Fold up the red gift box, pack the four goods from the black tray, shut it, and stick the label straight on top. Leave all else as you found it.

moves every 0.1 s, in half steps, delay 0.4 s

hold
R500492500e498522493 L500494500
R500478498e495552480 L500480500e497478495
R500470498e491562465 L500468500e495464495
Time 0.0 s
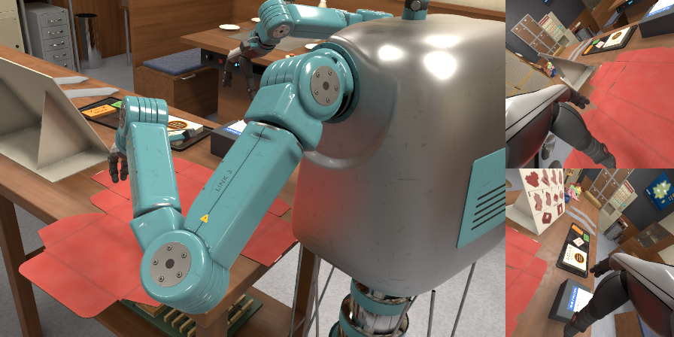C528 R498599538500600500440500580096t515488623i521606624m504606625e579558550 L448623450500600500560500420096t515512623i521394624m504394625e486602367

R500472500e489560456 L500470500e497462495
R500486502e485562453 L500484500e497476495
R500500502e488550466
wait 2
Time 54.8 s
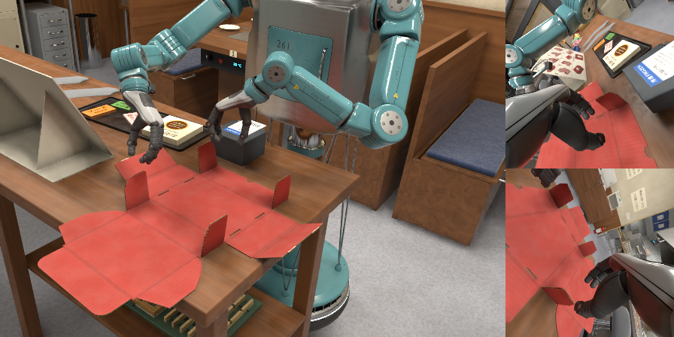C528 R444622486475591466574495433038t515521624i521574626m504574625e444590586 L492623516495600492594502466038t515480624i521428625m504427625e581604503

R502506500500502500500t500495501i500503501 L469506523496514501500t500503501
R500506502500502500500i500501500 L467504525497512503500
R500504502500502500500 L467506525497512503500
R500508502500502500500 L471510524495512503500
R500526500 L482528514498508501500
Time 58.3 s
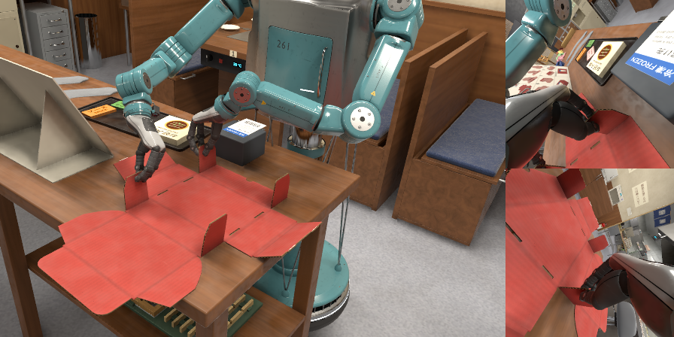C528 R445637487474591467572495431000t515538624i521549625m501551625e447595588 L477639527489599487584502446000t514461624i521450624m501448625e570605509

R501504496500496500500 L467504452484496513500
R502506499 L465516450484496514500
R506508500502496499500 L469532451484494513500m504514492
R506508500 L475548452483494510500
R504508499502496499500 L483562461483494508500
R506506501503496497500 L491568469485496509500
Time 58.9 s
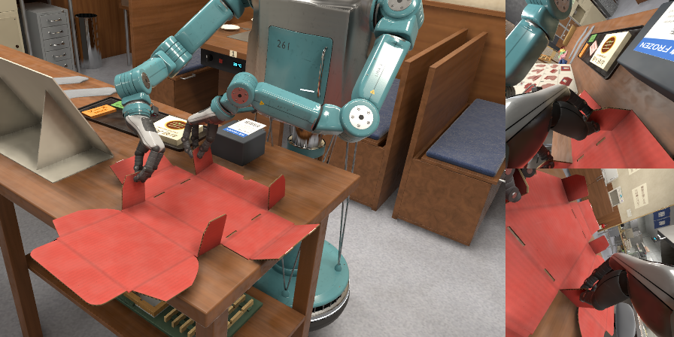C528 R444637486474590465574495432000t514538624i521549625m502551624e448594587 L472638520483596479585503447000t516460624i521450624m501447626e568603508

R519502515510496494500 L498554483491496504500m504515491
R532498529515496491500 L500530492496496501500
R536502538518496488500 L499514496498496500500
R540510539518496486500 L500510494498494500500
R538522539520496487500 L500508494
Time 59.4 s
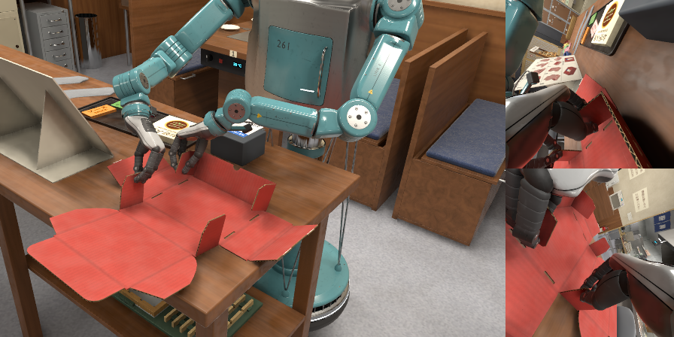C528 R445637485476591465576495435000t514538624i521549625m502550624e448594586 L466648511475591467587505450000t512460623i521449624m502447626e569605511

R536532536520496487500 L500506494498496501500t508469484i498516492m504516490
R531540533520496487500
R527548530520498487500t509532484m503490495
R523556522520498487500 Lm500515491
R518558517518500488500
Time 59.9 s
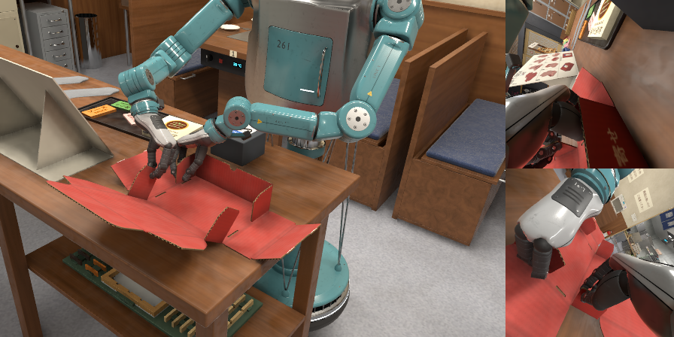C528 R453638493484596476577497437000t512538624i521549625m502550624e447595588 L466649511477591466588505453000t513460624i521450624m501447626e569606512

R512542511512500493500
Rt509532484i497478488m503491496
hold
hold
Lt504483494i499508497m501508496
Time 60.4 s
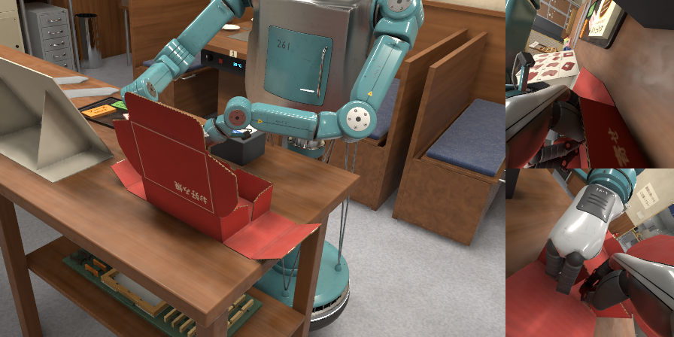C528 R459648499494599490578498437000t512538624i522550625m502550624e450597587 L466649510476591465588505454000t514460624i522450624m504447626e569606512

Lt501500500i500501500m500501500
Lt500501500i500499500m500499500
Rt510532484m500491496 Lt500501500i500498500m500498500
Lt500501499i500498499m500497499
Lt500504499i500495500m500494499
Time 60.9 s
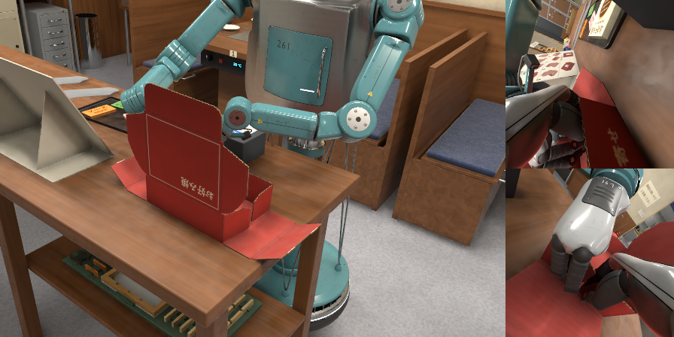C528 R459650500495599491578499437000t513538624i521550625m505550624e451597586 L466649510476591465588505454000t514460624i522449624m503447626e569606512

L500502500t501507500i500491501m500491500
Li499491501
Lt501504501i499494501m501496500
hold
Rt511532484i498477488 L500476502505500497500i500499501
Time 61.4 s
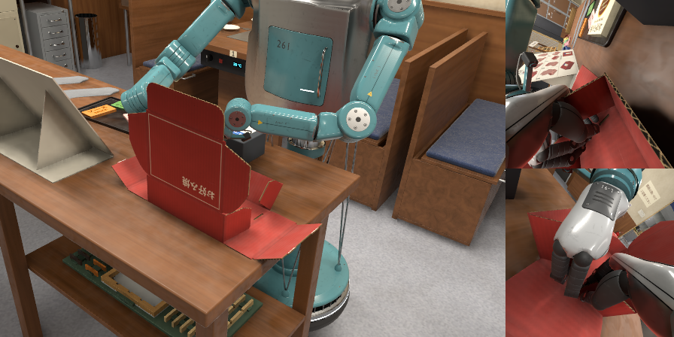C528 R459650500495600491578499437000t513538624i521550625m504550624e451597586 L466650510477591465589505454003t514463623i522446624m503443625e569606512

L501434502513500491500i500499500
L501400502519500488500
L505390505524502488500
L522404518524502486500
L552432532525500484500
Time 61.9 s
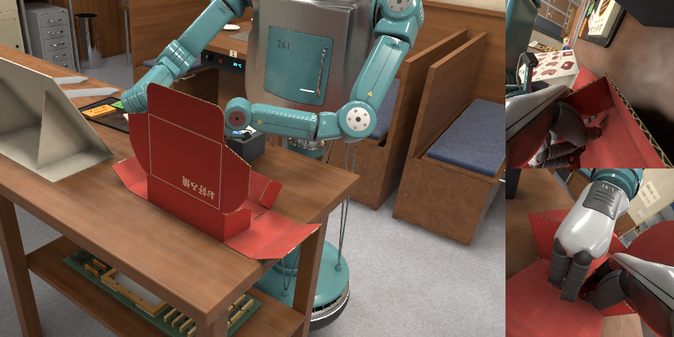C528 R459650500495600491578499437000t514538624i521550625m504550624e451597586 L466648510477591466589505454018t515470624i521437625m504436625e568606512

L576464542522496485500
L587490549518496486500
L592504552516496486500e555534510
L594508553518496486500
L573530544515498489500t500495500i500504500m500505500
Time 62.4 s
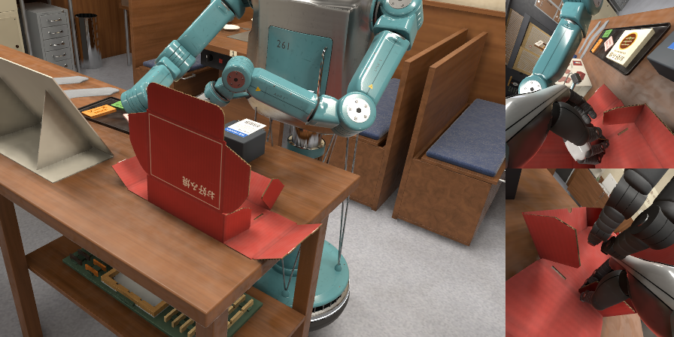C528 R459650500495600492578499437000t514538624i520550625m504550624e451597586 L474624516489599487589504455018t515470624i521437625m504436625e568600504

R501508504502500499500 L536568530
L508594517t500495500i500504500m500505500
L500602508t500496500i500504500m500505500
L500580502t500496500i500504500m500505500
L497540497t500496500i500504500m500505500
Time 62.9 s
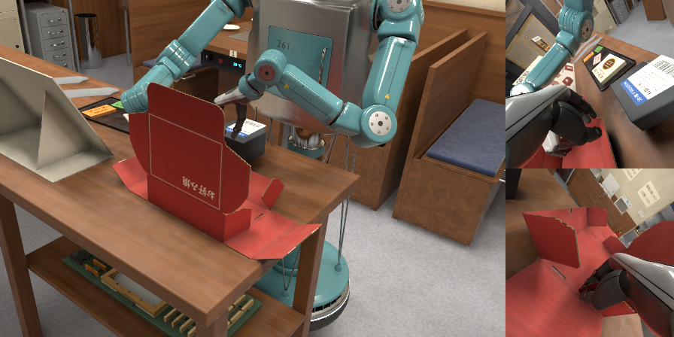C528 R459650500495600492578499437000t514538624i520550625m504550624e451597586 L494626528499600499591501458017t515469624i521437625m504437625e580607507

L492504490500494500500t500496500i500505500m500505500
Rt512532483i498477487m500492496 L486486482500480500500t500496500i500505500m500504500
L480480474500470500500t500498500i500503500m500501500
L475478467500464500500t501491497i500506498m500503498
R503508503497500503500 L471480462500468500500t502480491i499513494m500507496
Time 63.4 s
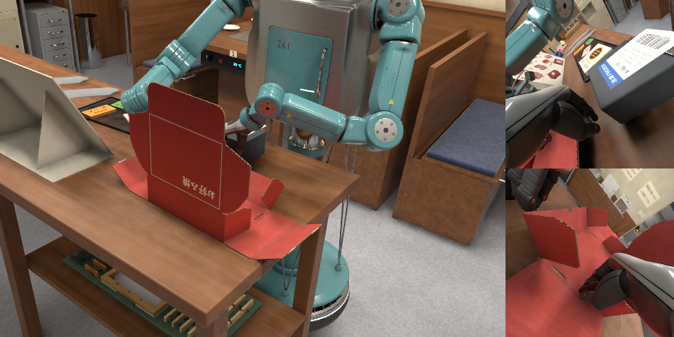C528 R459650500495600492578498437000t514538624i520550625m504550624e451597586 L495646530500600500591500458001t515461624i521445625m504446626e585611512

R505508505486500513500 L468486457500474500500t503477490i498515493m500508496
R504510507477500519500 L474492464500484500500t502486494i499509496m500504498
R504510509474500520500 L486498482500492500500t501496498i500503499m500501500
R504512509474500520500 Lt501500500i503501500m499499501
R506512510474500522500 Li501500500
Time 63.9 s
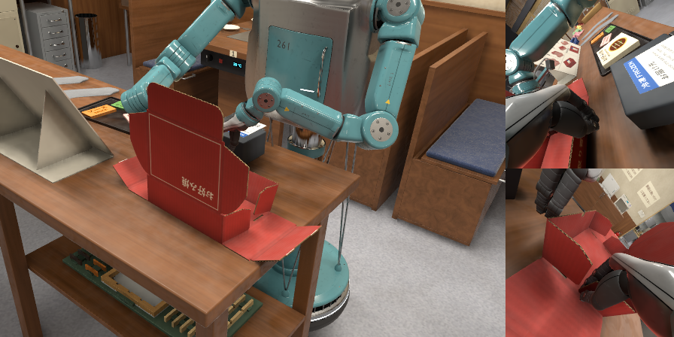C528 R459650500494599490578498437000t514538624i521550625m503550624e451597587 L490641524500600501598500480000t515457624i522449625m505451624e582611513

R506514510474500522500 Lt500499499
R506516510474500522500 Lt500498499
R504516509474500522500 Lm500499500
R504516509473500524500 Li499502499
R504518509475500525500
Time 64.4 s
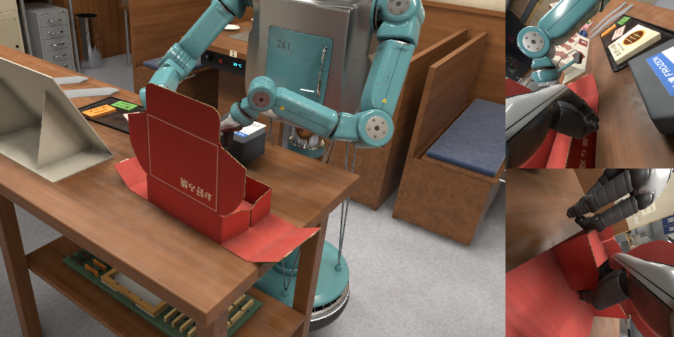C528 R459650500477592467578497437000t515538624i521550625m503550625e450603599 L486640520500600501599501487000t515458624i522448625m504451625e579611513

R504518507476500523500
R504518507481500518500
R502516507489500510500
Rt502532484i497480489m502490494
R502518507497498505500
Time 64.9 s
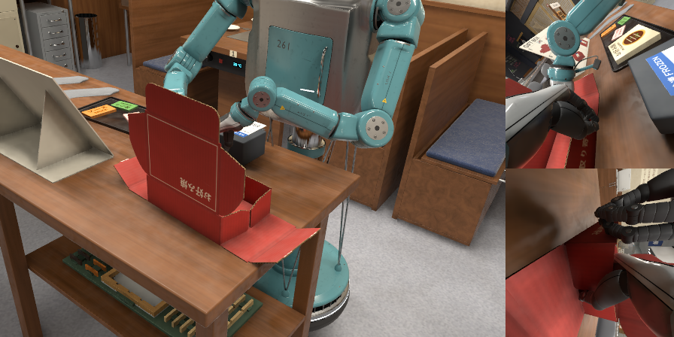C528 R460650500461574446578497438000t516538624i521549625m503550625e454608610 L487640519499600500599501487000t515458623i521448625m504452624e579611513

R502518507 Lt500497500
L504498499
L534484505t500503500i500496500m500493501
L568468507500498502500t500514500i500486501m500488501
L587466489501496504500t500521501i500482501m499479501
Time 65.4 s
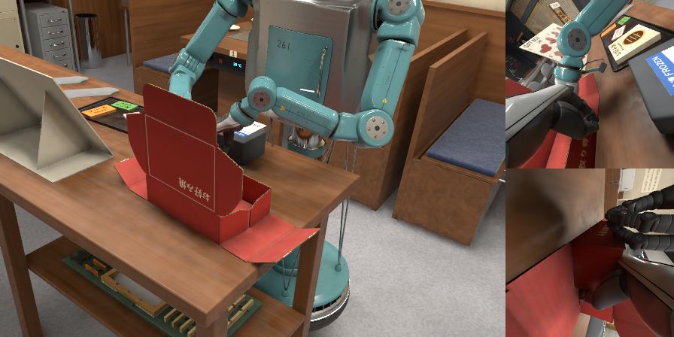C528 R460650500456568441578496438000t516538624i522549625m502550625e455610613 L487640519499600500599501487000t515458623i521448625m504452624e579611513

L590470461502496507500t500518500i500483500m500483500
R500518506494496507500 L589472444502496507500t500511500m500487500
R500518506494494507500 L588474438502496507500
R500518506494492507500 L581480432500498508500i500499500
R500518506494492507500t505532484 L575486424500500508500
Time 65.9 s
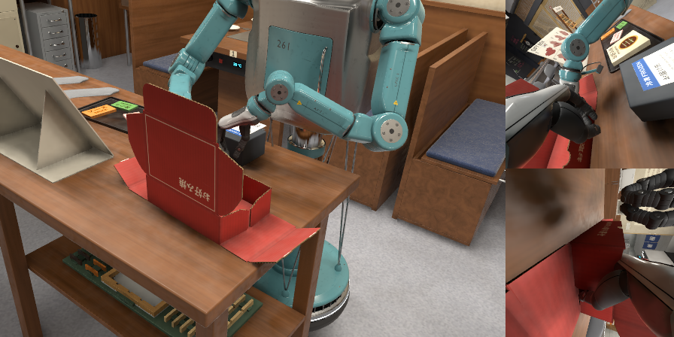C528 R460650500457568441578496438000t516538624i522549625m502550625e455610613 L498635519497600500599503489016t515469624i521436626m504439625e590612511

R500518506496492507500 L567492416502500509500e584460488
R500518506495492505500 L561496408501500511500e570460491
R500518506495492505500 L557500405501502511500e560462491
R500518506494492507500 L557500405501502511500
R501518504494492507500 L555500405501502511500
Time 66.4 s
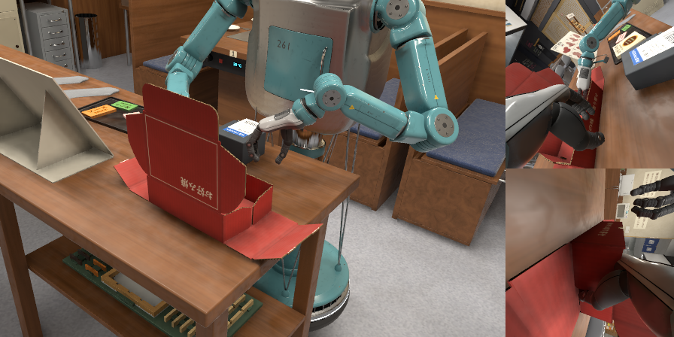C528 R460649500459568439581496441000t516538624i522549625m502550625e452607612 L522628500488599501599512491038t515480624i521427625m504426625e621602505

R501518504495492505500 L555500405501502511500
R500518506495494505500i497479489m503492496 L555500405501502511500
L555504405501500511500
L553516406501500513500
L548532411502502517500
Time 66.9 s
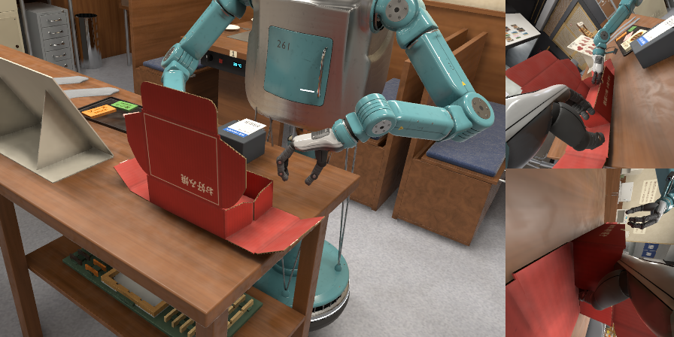C528 R461649500462568437584497446000t517538624i522549625m502549624e449605611 L537628476478598502597522490038t515480624i521427625m504426625e633593503

L538558423503502521500
L528576441502500523500
L512556468500500515500
L503524488
hold
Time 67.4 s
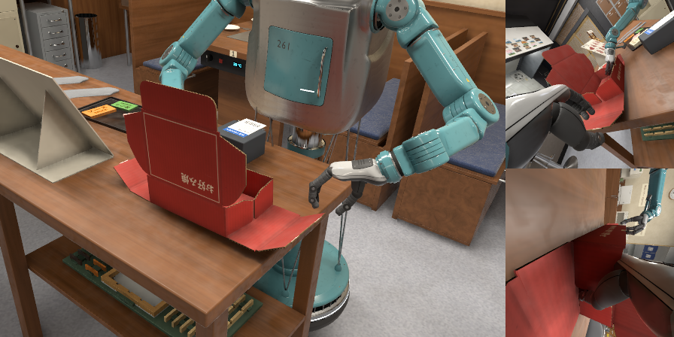C528 R461649500463568437584497447000t517538624i521550625m505549625e449605611 L551632452465593505593536489038t515480624i521427625m504426625e629595501

hold
hold
hold
R501512504t505532484m500492495
R501508504
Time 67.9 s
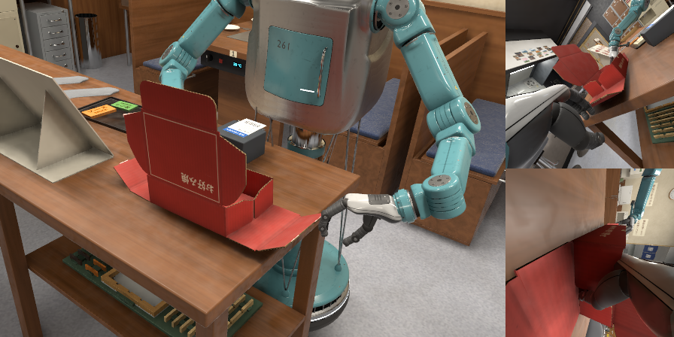C528 R461649500463568437585497447000t517538624i521550625m505549625e449605611 L554641446456590506589544490038t515480624i521427625m504426625e623597500

R503508505498498510500
R503508505501498513500
R503508503503498513500
R502510500503498513500
R501516502501498511500
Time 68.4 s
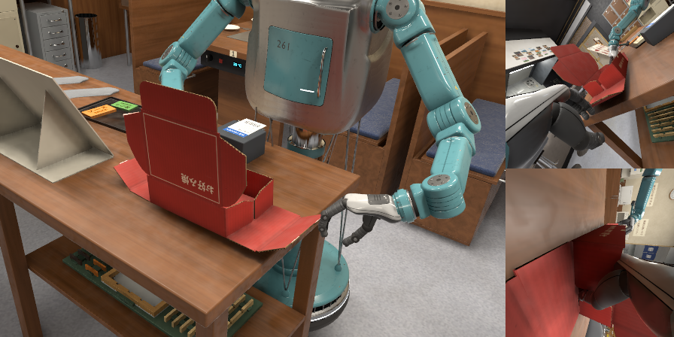C528 R461649500463568437585497447000t517538624i521550625m504549625e449605611 L554641446457590505589544490038t515480624i521427625m504426625e624597500

R499520504
hold
hold
L487522484500502502500
L474540471501504504500
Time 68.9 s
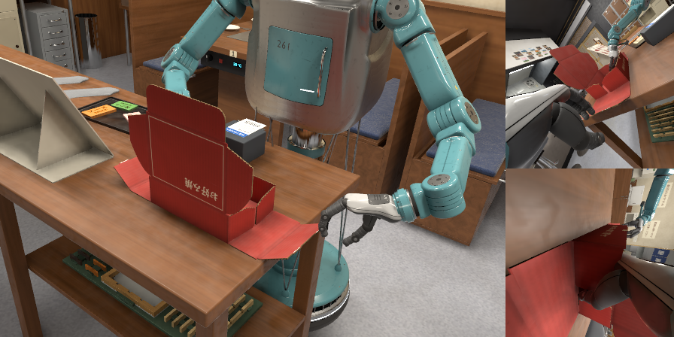C528 R461649500458568440585506448000t517538624i521550625m504549625e450606610 L554641446457590505589544490038t515480624i521427625m504426625e624597500

L462536478501506511500
Rt505532484i497478488m501493496 L457518497503506519500
L457500516503502528500
L456490526505500530500
L454498536501500504500
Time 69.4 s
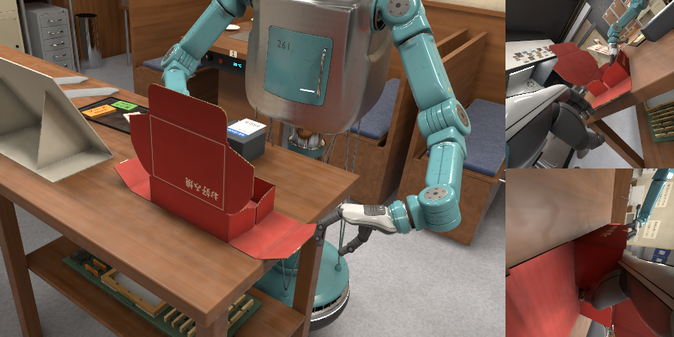C528 R461650500458568440585506448000t518538624i521550625m504549624e450606610 L549647442453588507587548488038t515480624i521427625m504426625e613597496

L449504539495502480500i500498500
L455496532493506496500
L465480522494510525500
L466472520492516539500
L462466521490520539500i501497501
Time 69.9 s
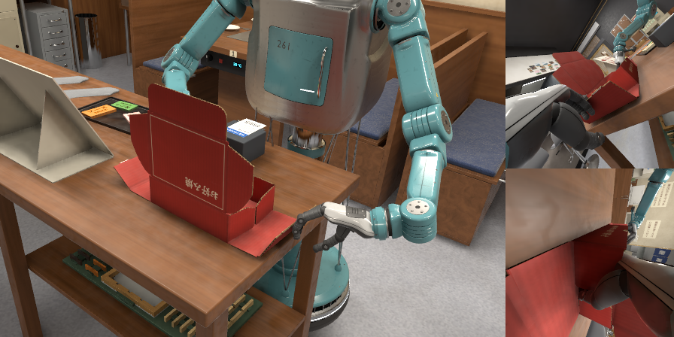C528 R461650500458568440585506447000t518538624i522550625m505549625e450606610 L537647449445583509582555486038t515480624i521427625m504426625e609602500

L454468525487522536500i501496501
L449472528484522531500i501494501
L445478531481522524500
L442484533479522519500i501496501
L440492534476524514500
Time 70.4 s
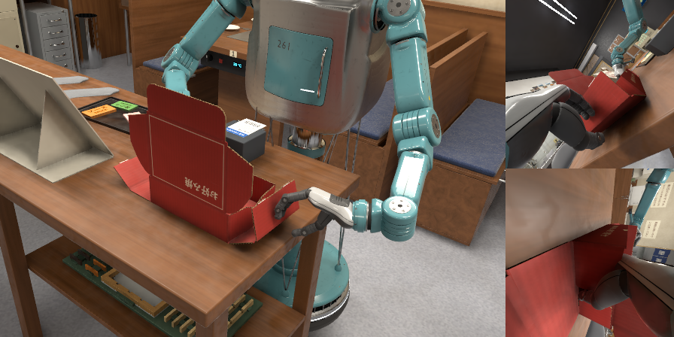C528 R461650500458568440585506448000t518538624i522550625m505549624e450606610 L527639455425566511560574471037t515480624i521429625m504426625e601604500

L442500533473522510500
R497518503 L459504523466514495500i501501500
L478508515461502484500i500502500
L487516511457494481500i500502499e552526524
Rt506532484m500494497 L491524510459488483500i500503499e553524526
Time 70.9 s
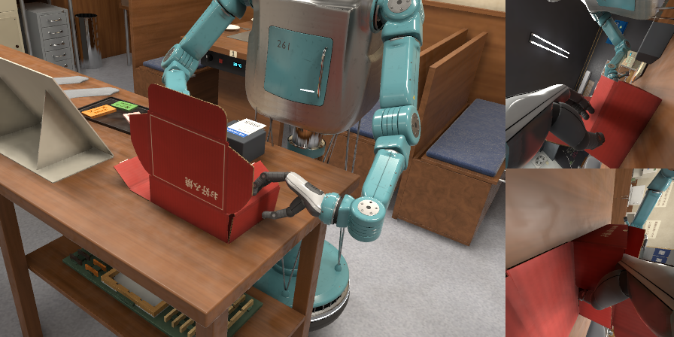C528 R461650500458568440585506447000t518538624i522550625m505549624e450606610 L512634463418555515539574445040t515480624i521423626m504426625e588601498

L491528510463482482500
L494528509467476477500i500504500
L494526507469470476500
L494524507471468476500
L494522509473470477500i501504500
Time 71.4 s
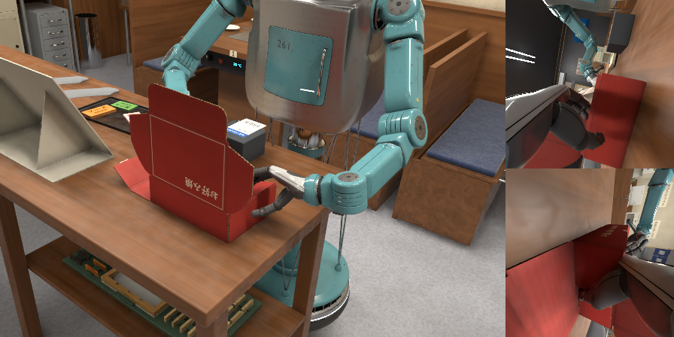C528 R461650500458568440585506448000t518538624i522550625m504549625e450606610 L508638466427568489552544427040t515480624i521424625m504426625e598607504

L494520507475472477500t501498500i500501500m500503500
L496514501483482485500t501496500m500505500
L497506495495494497500t500496500i500499500m500505500
L500504492t500496500m500505500
L500504492501502502500t500496500m500501500
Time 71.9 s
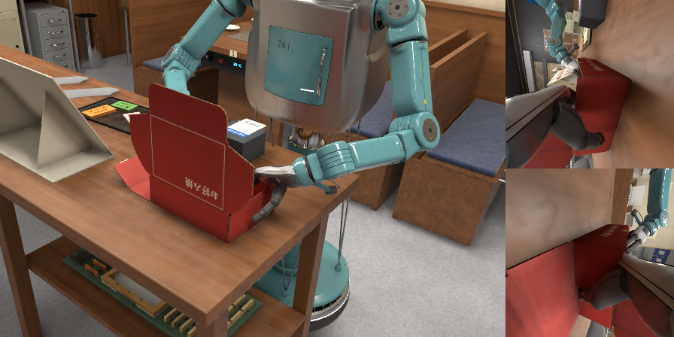C528 R461650500458568440585506448000t518538624i522550625m504548625e450606610 L507644467451574455576511436038t515480624i521426626m504427625e607610510

L500504492t500496500
L501504490500502502500t500496500
L501504490t500497500
L501504490502502500500t500497500
L500504492502502500500t500497500
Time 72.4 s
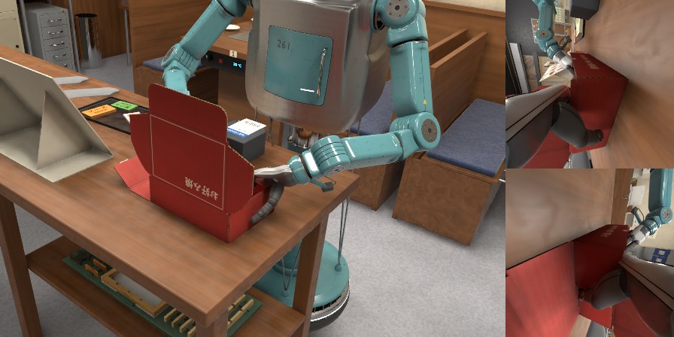C528 R461650500458568440585506448000t518538624i522550625m504548625e450606610 L507645466452574452577510438031t515473624i521425626m504430626e607610510

L501506490501502502500t500497500
L503510488503504505500t500497500
L505514489505506505500t500497500i500501500m500501500
L504526491t500497500
L502536492499500498500t500497500i500501500
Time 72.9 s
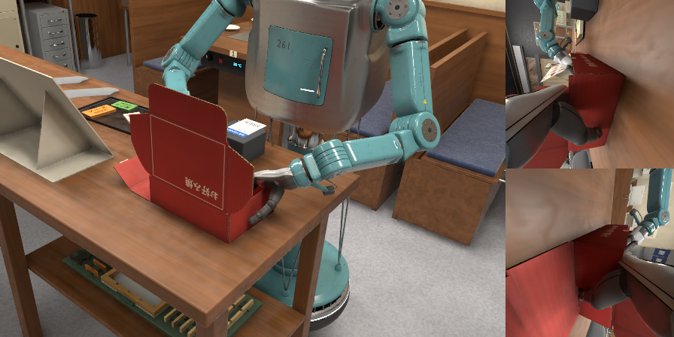C528 R461650500458568440585506448000t518538624i522550625m504549625e450606610 L507646465450573454576512436027t515469624i521424626m504429626e606610509

L503536495496494493500t499497500m501502499
L503538495492490490500t501491497i500509499m501506498
R500518502500498502500 L503536497491490487500t502479492i499517497m501510497
R498516501502498499500 L500532498490492489500t504471486i499522494m500513496
R498516501505498497500m500495497 L500516498
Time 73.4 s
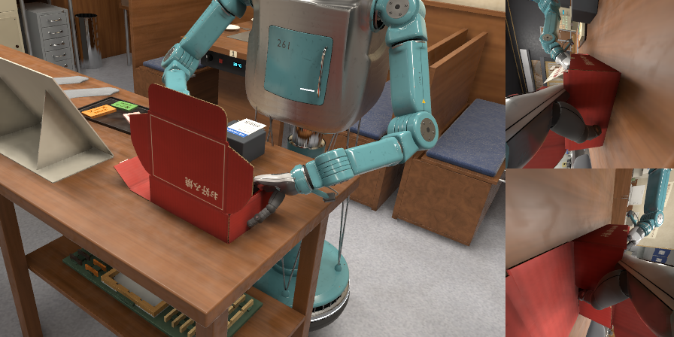C528 R461650500458568440585506447000t518538624i522550625m504549625e451606609 L507647464447573456574515435025t515466624i521423626m503428626e605610509

R498516501505498497500 L500500500t505474487i499515495m500510497
Re504504499 L498498500495504505500
Rm501497498 Li500514495
R500516502502500500500 Lt504480491i500509497m500506498
Lt503481492i500508498
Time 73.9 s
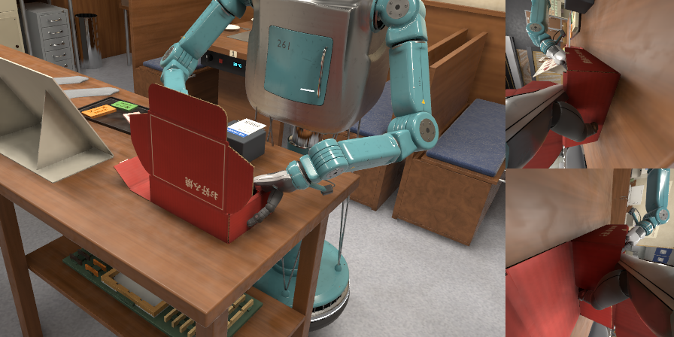C528 R461650500460571442585506448000t518538624i521549625m503548624e449605608 L508648463458576451580505441008t514458622i521435624m504435624e605610509

Lt503478490i499510497m500507498
Lt502482492i500507498m501505498
L498500500
hold
L496502499t502480491i499508497
Lt502477489i499510496m500507497
Lt503474487i499512496m500508497
Lt503473486i499513496
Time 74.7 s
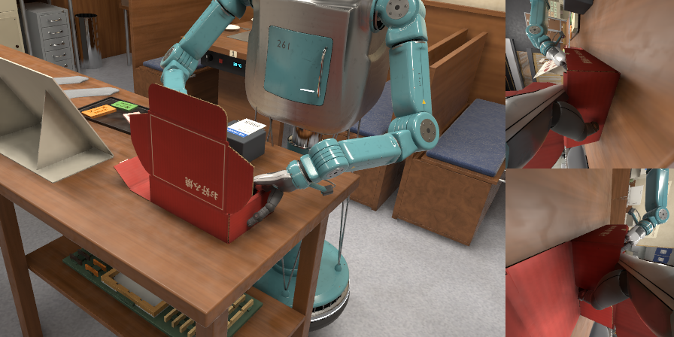C528 R461650500460571442585506448000t518538624i521549625m504549624e450605609 L508648463457575450580506440008t515459623i521436624m505436624e606610509

Lt503472486i499514496m500509497
hold
hold
hold
L497500497502506507500t503476488i500510496m500507497
L497500495503512511500t502479490i500508497m500506497
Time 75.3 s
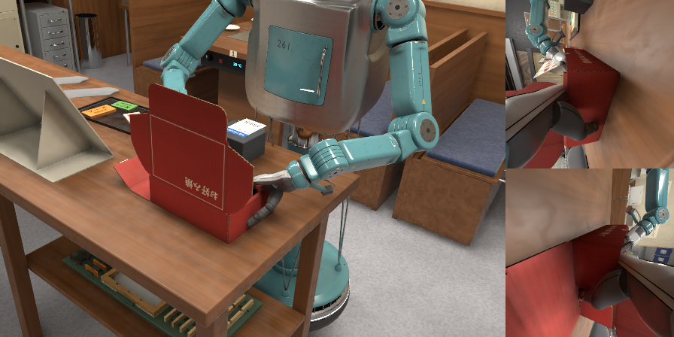C528 R461650500460571442585506448000t518538624i521549625m504549624e450605609 L508648463457575450580506440006t515458623i521438624m505437624e605610509

L497510495505514514500t502480492i500506498m500505498
L500522498505512512500t501481492i500504498m500504498
L502530499502510509500t501481492i500503499m500503499
R498516501 L503534497t503481493i499504499
L505536497
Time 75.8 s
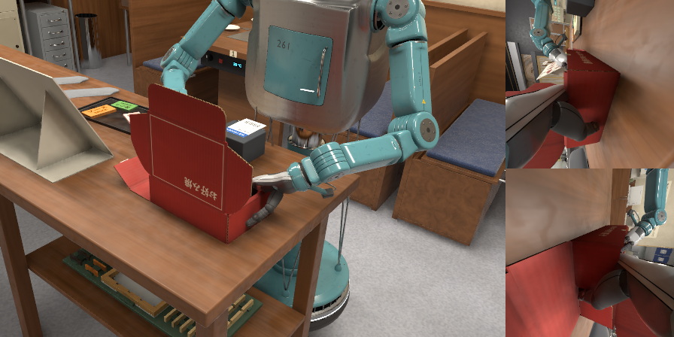C528 R461650500460571442585506448000t518538624i521549625m504549624e450605609 L507648463452574454577511437007t515461623i521438624m505438624e605609508

L505538497500508502500t502481493i499503499
L502540499495500497500t502482493i500503499
L502542500492492492500
L500540502493494494500
L497534503i500502499
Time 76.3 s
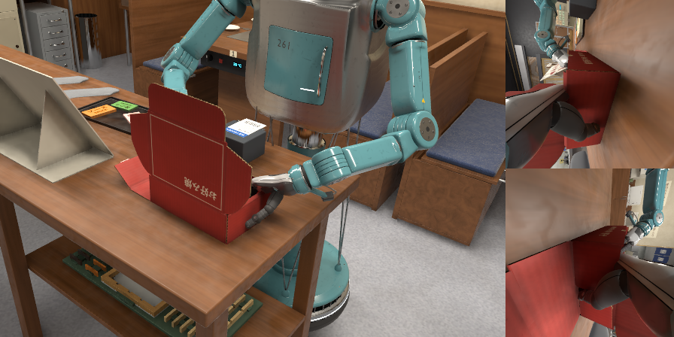C528 R461650500460571442585506448000t518538624i521550625m504549624e450605608 L507648463451574455576512436008t515462624i520439624m505438624e604609508

L498514501497508505500
L500496502498510508500
L498494501t504486495
L498496501499504506500
hold
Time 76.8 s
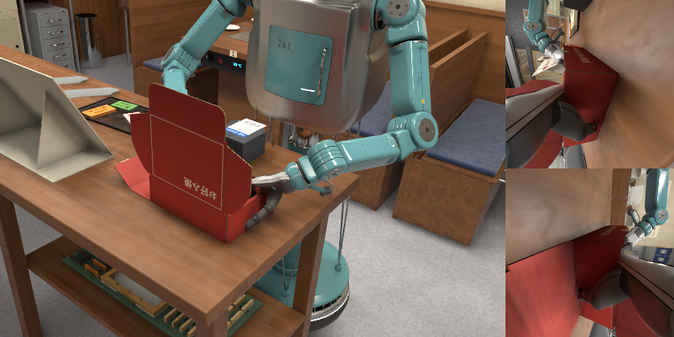C528 R461650500460571442585506448000t518538624i521549625m504549624e450605609 L508649463457576450580506440005t513458623i521439623m505438624e605610508

hold
R498502500500500500500 Lt501486494
hold
hold
Rt505532484m500497499 L500498502
